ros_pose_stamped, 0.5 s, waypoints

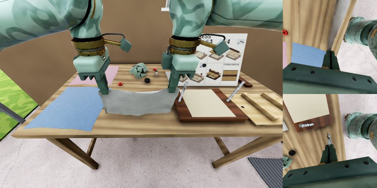R 494 -120 163, 0 0 -100, -100 4 0, 2. L 497 106 163, -1 0 -100, -100 3 1, 2. Base. Head -3 41. Camera 246 -4 361, 75 -4 -66, -5 -100 0
right_pose: {position: {x: 0.4939, y: -0.1195, z: 0.1635}, orientation: {x: 0.694, y: -0.720, z: 0.000, w: 0.002}}
right_gripper: {position: 0.0022}
left_pose: {position: {x: 0.4971, y: 0.1056, z: 0.1625}, orientation: {x: 0.698, y: -0.716, z: -0.003, w: 0.003}}
left_gripper: {position: 0.0023}
base: {forward: 0.0000, left: 0.0000, turn_left: 0.000}
head: {pan: -0.050, tilt: 0.721}

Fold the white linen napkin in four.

right_pose: {position: {x: 0.4704, y: -0.1188, z: 0.1638}, orientation: {x: 0.696, y: -0.718, z: 0.000, w: 0.002}}
right_gripper: {position: 0.0055}
left_pose: {position: {x: 0.4752, y: 0.1072, z: 0.1628}, orientation: {x: 0.698, y: -0.716, z: -0.001, w: 0.000}}
left_gripper: {position: 0.0050}
base: {forward: -0.0003, left: 0.0008, turn_left: -0.001}
